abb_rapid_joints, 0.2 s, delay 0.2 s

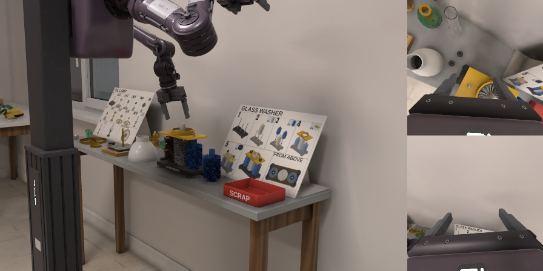R joints -11 66 50 144 -66 -16 -74, 475 -282 1357, 92 23 -32, 26 -96 5, 110. L joints 88 35 -117 106 -56 -26 1, 473 129 952, 31 0 -95, 38 -92 12, 86. Torso joints 874. Base. Camera -641 -1403 1221, 62 76 -18, 77 -63 1
T_ROB_R: MoveAbsJ [-11.0,65.7,50.0,143.9,-66.2,-15.8,-73.6], vmax, fine, tool0;
T_ROB_R: g_MoveTo 110.0;
T_ROB_L: MoveAbsJ [87.8,34.9,-116.9,106.1,-56.3,-26.0,0.7], vmax, fine, tool0;
T_ROB_L: g_MoveTo 86.1;
Set_torso [873.9];
Set_base [0.0,0.0,0.0];

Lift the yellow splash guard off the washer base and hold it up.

T_ROB_R: MoveAbsJ [-11.1,65.6,49.9,143.9,-66.1,-15.9,-73.8], vmax, fine, tool0;
T_ROB_L: MoveAbsJ [89.2,33.8,-119.8,111.4,-51.9,-31.5,-11.5], vmax, fine, tool0;
T_ROB_L: g_MoveTo 95.1;
